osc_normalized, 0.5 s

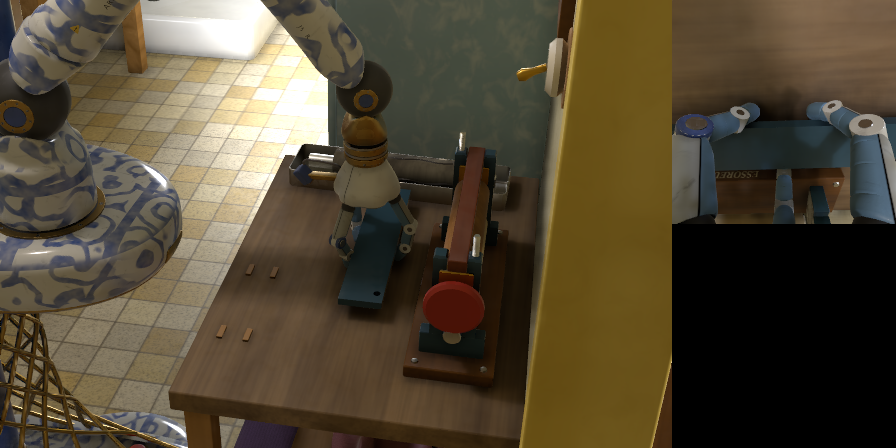R 499 99 14, 3 1 -100, 50 86 2, 60, tips 0 -37 146, 32 17 146, -35 20 146. Base. Camera 726 -1081 840, -19 82 -55, 97 22 0

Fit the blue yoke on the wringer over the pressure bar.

[0.004, -0.005, 0.117, 0.000, 0.000, 0.000, 0.39, 0.000, 0.000, 0.000, 0.004, 0.007, 0.002, -0.008, -0.006, 0.005, 0.000, 0.000, 0.000]
